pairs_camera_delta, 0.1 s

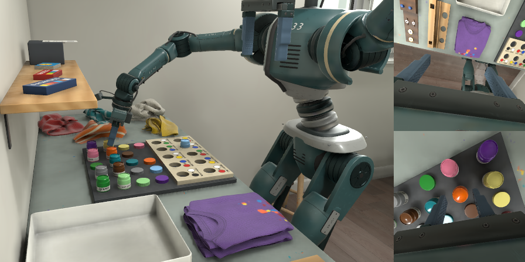R -302 30 1249, -32 92 24, -16 -30 94, 52. L 127 -153 679, -2 96 29, -36 -28 89, 110. Base. Camera 1213, 2 -96 -30

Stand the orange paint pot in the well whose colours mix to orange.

R: position x=+0 y=+2 z=+1 rotation rx=+0.0 ry=+0.0 rz=+0.1 | base forward=+0 left=+0 turn_left=+0.0
